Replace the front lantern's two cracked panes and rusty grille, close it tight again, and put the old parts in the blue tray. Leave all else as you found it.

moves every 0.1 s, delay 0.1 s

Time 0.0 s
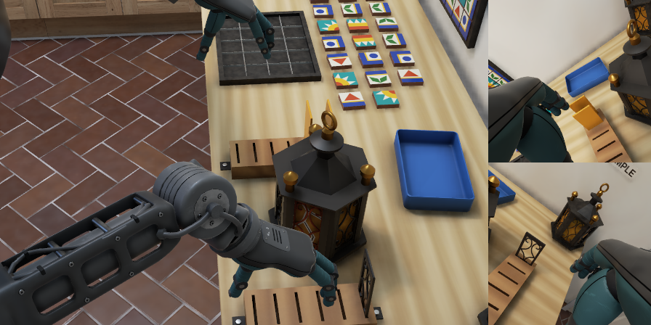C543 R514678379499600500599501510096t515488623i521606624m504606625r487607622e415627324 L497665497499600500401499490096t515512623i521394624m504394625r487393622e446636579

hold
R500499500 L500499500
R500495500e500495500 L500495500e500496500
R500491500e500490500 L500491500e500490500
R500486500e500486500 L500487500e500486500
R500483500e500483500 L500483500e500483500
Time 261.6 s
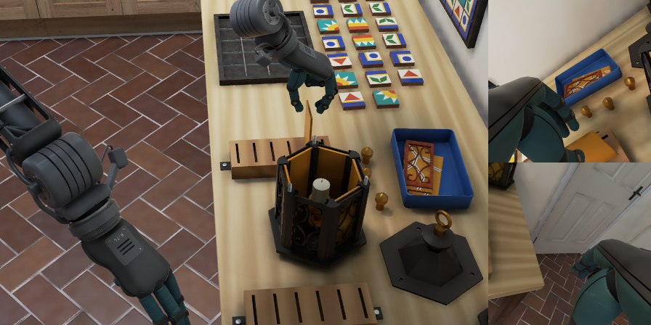C543 R470685379500600500578500437096t515488623i521606624m504606625r487607622e387603447 L533699502501600500400501491022t515473624i524436625m507436625r490460566e522593568

L500503500t500496500i500505500m500505500
Lt500496500i500505500m500505500
Lt500496500i500505500m500505500
Lt500496500i500505500m500505500
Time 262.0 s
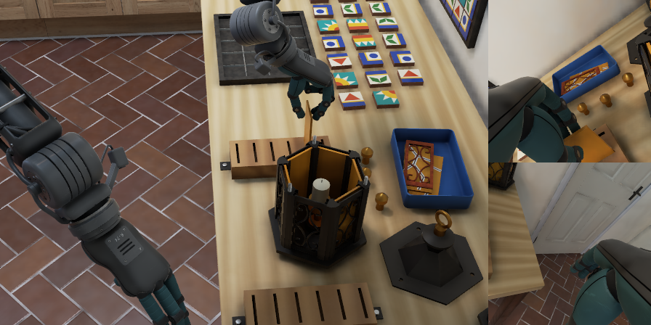C543 R470685379500600500578500437096t515488623i521606624m504606625r487607622e387603447 L533701502501600500400501491011t515469624i524442625m507442625r490460566e521594567

Lt499496500i500505500m500505500
Lt499496500i500505500m500504500
Lt500496500m499501500
Lt500497499i499502499m499502499
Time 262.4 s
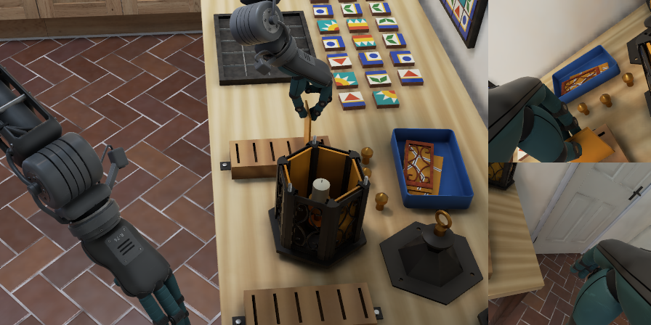C543 R470685379500600500578500437096t515488623i521606624m504606625r487607622e387603447 L533701502501600500400501491002t515465624i524447626m507447626r490460566e521594567

Lt501491497i498505498m499505497r500500498
Lt502485494i498508496m499508495r500500497
Lt502484494m499509496
Lt502484494i498509496r500500497
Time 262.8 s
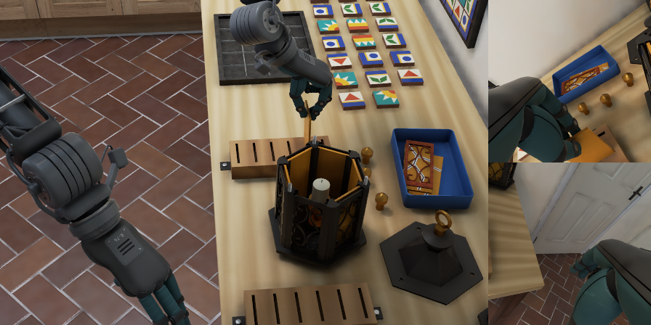C543 R470685379500600500578500437096t515488623i521606624m504606625r487607622e387603447 L533701502501600500400501491000t515463624i524448626m506448625r490460564e521594567

Lr500500497
L500498500m500508496
L500496500i497508497r500499497
L500491500
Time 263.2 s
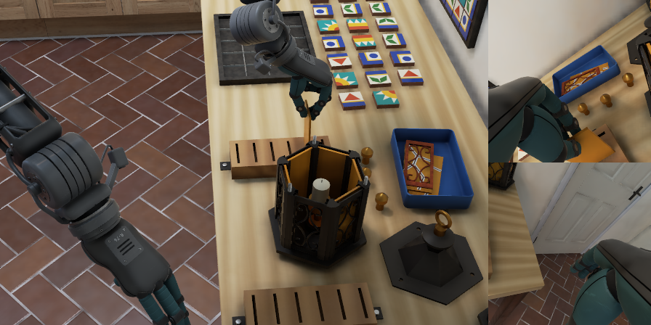C543 R470685379500600500578500437096t515488623i521606624m504606625r487607622e387603447 L533701502501600500400501491000t515463624i524449625m506449625r490460561e521594567

L500487500e505494506
L500483499500502500500r500499497
L501480499500504500500
L502481498500508501500
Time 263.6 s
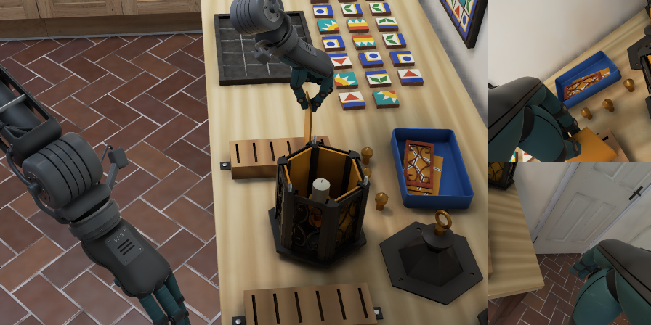C543 R470685379500600500578500437096t515488623i521606624m504606625r487607622e387603447 L533693501501600500400501494000t515463624i523449625m506449625r490458557e524590570

L504483496500512500500
L505486495500515500500
L506488494499517500500e529490505
L507490492499519500500e541493501
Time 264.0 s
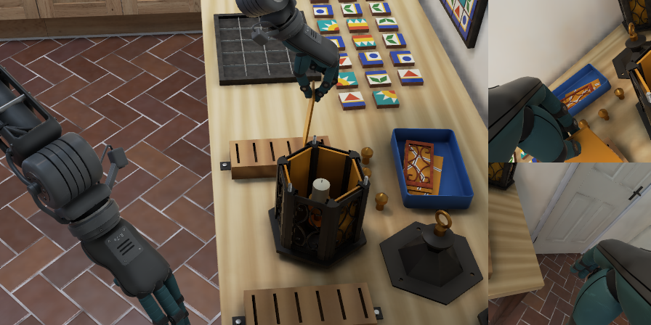C543 R470685379500600500578500437096t515488623i521606624m504606625r487607622e387603447 L535687499500600499401500516000t515463624i523448625m506449625r490458556e533585573

L508490491500520500500e542493499
L508490491500519500500e536490499
L507491492500519500500t501484494i498509496r500499500
L508492491499519500500
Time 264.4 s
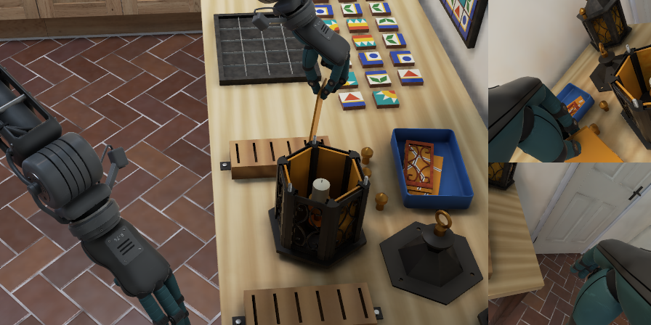C543 R470685379500600500578500437096t515488623i521606624m504606625r487607622e387603447 L538683496500600499410500544000t515463624i523449625m506449625r490458556e549582573

L508492491499519500500
L508491491500520500500
L508491491500520501500
L509491491500519501500
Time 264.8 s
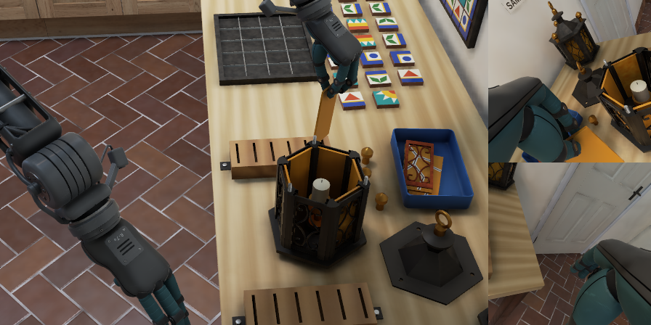C543 R470685379500600500578500437096t515488623i521606624m504606625r487607622e387603447 L541680492500600499424500565000t515463624i523449625m506449625r490457556e558577572

L509491491500519500500
L508492491499519500500
L508492490499519500500
L508492491500519500500
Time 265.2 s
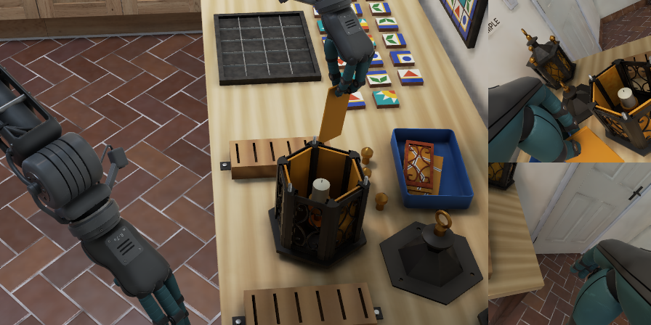C543 R470685379500600500578500437096t515488623i521606624m504606625r487607622e387603447 L545676488499600499446501584000t515463624i523449625m506449625r490457556e570571569

L508492491500520501500
L509492491500520501500
L509491490500519500500
L507491490500519500500
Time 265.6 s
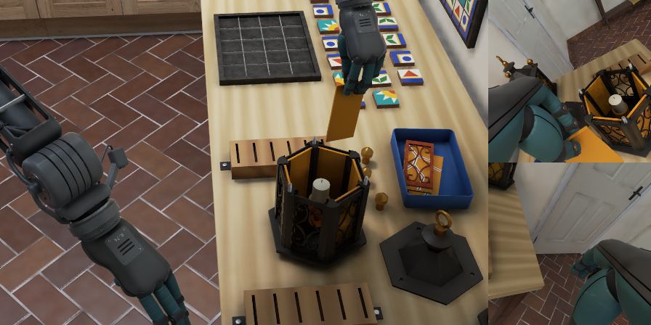C543 R470685379500600500578500437096t515488623i521606624m504606625r487607622e387603447 L549673484498600499473500596000t515463624i523449625m506449625r490457556e580564564

L507492490500519500500t500485495
L507491490500519500500
L506491490500519501500
L506491490500519501500
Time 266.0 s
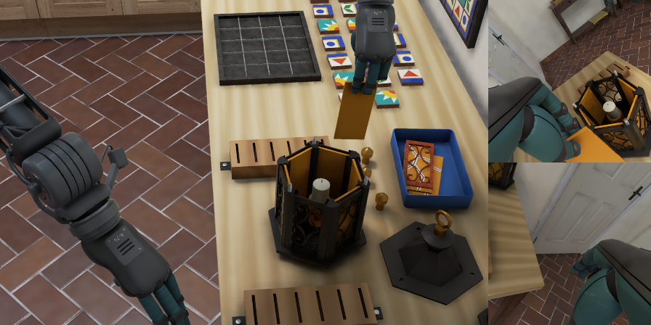C543 R470685379500600500578500437096t515488623i521606624m504606625r487607622e387603447 L552669480498600500502500600000t514463624i523449625m506449625r490457556e587558560

L505492490500519500500
L504492490500517500500
L503493492500514500500
L503494493500512500500
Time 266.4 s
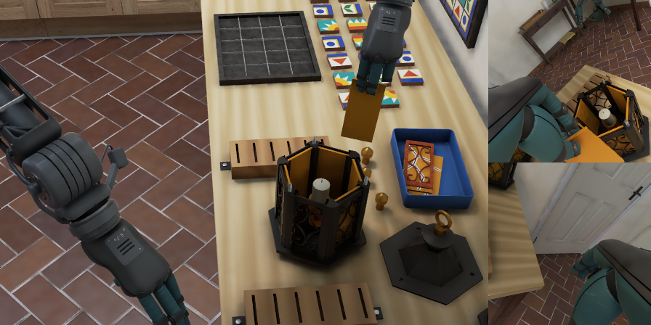C543 R470685379500600500578500437096t515488623i521606624m504606625r487607622e387603447 L554665476497600501527500596000t514463624i523449625m506449625r490457556e590555557

L502494493500512500500
L501494493500513500500
L501494494500513500500
L501493492500515501500
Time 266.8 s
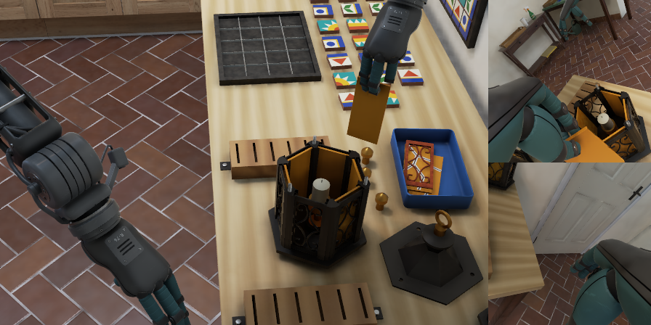C543 R470685379500600500578500437096t515488623i521606624m504606625r487607622e387603447 L555663473498600501547500588000t514463624i523449625m506449625r490457556e592554555

L500491490501518501500
L499490489500519500500
L498489489500519500500
L498489489500520500500
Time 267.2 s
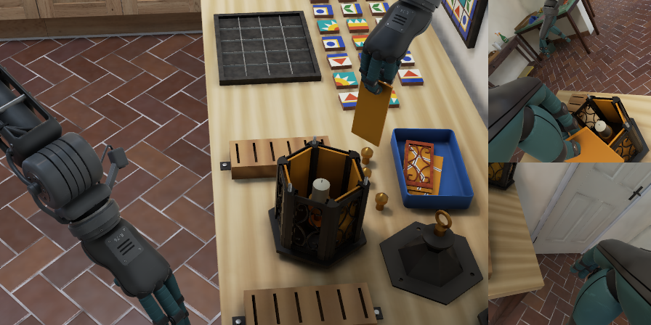C543 R470685379500600500578500437096t515488623i521606624m504606625r487607622e387603447 L555659469497600502566500575000t514463624i523449625m506449625r490457556e593557553

L498490489500520500500
L497490490500519500500
L496490490501519500500e504516487
L496491490501519500500
